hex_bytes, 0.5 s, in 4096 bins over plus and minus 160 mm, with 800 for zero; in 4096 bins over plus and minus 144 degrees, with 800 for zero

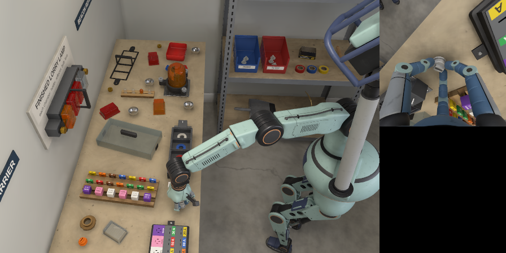R -40 1295 699, 0 100 1, -95 0 -30, 19, tips 0 -27 147, 10 7 147, -11 8 147. Base. Camera 1323, 0 76 65, 100 0 0

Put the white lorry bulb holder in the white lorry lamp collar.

5DD76C52D7FF7FF839F87800800800800800800800800800800800800
